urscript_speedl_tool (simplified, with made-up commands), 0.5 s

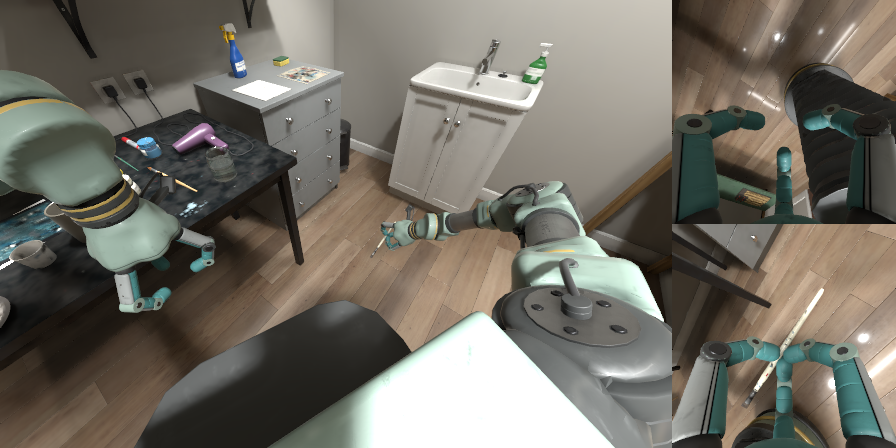R 198 719 578, -42 77 47, 68 62 -40, 4, tips 0 -13 132, 7 4 132, -7 5 132. L -252 337 188, 0 100 0, 89 0 46, 46, tips 0 31 133, 27 -15 133, -27 -15 132. Base. Head -28 48. Camera 1277, 0 75 67, 100 0 0

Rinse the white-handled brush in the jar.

right: speedl(in_tool([0.130, -0.172, -0.069, 0.18, 0.12, -0.54]), a=5)
right: rq_move(255)
right: set_thumb([0.000, 0.000, 0.000])
right: set_index([0.000, 0.000, 0.000])
right: set_middle([0.000, 0.000, 0.000])
left: speedl(in_tool([0.000, 0.000, 0.000, 0.00, 0.00, 0.00]), a=5)
left: rq_move(173)
left: set_thumb([0.000, 0.000, 0.000])
left: set_index([0.000, 0.000, 0.000])
left: set_middle([0.000, 0.000, 0.000])
set_base([0.000, 0.000, 0.000])
set_head([0.00, 0.00])
